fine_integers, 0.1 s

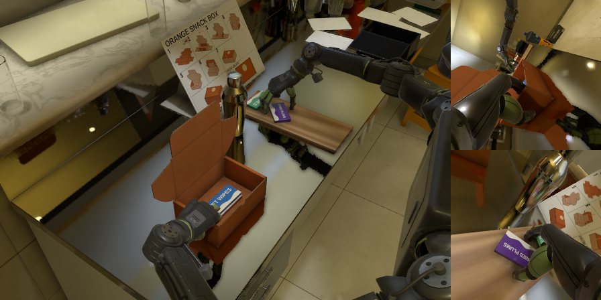R 541 -519 28, 2 1 -100, 82 57 2, 79, tips 15 0 124, 24 94 126, 6 94 126, -10 41 66, -21 39 60. L 527 65 56, 22 -41 -89, 32 89 -33, 33, tips 15 -23 125, 24 -71 126, 6 -71 125, -10 -40 67, -21 -39 60. Base. Camera 198 632 911, 32 -67 -67, -91 -42 -1
54105,-51875,2842,14565,27723,250,7884,1484,-2,12450,2376,9402,12565,632,9364,12551,-1027,4064,6568,-2125,3945,5968,52737,6543,5619,4012,27705,-5504,3312,1482,-2286,12461,2381,-7064,12562,640,-7132,12528,-962,-3985,6671,-2143,-3860,5966,0,0,0

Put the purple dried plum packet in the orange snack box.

54091,-51891,2861,14568,27717,232,7563,1484,298,12450,2376,9202,12565,633,9064,12551,-1032,4070,6544,-2173,3936,5908,52751,6547,5605,4012,27707,-5506,3307,1504,-2369,12396,2379,-7058,12557,633,-7062,12481,-989,-3977,6708,-2110,-3866,5890,11,-11,5
